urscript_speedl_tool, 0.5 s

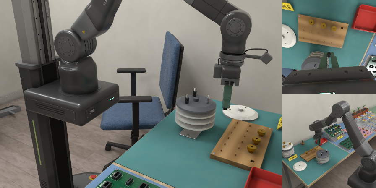R 254 329 714, 1 100 0, -29 0 -96, 12. Base. Camera 480, 0 39 92, 100 0 0

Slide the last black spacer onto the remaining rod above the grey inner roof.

speedl(in_tool([-0.099, -0.117, -0.062, 0.00, 0.00, 0.00]), a=5)
rq_move(234)
set_base([0.000, 0.000, 0.000])
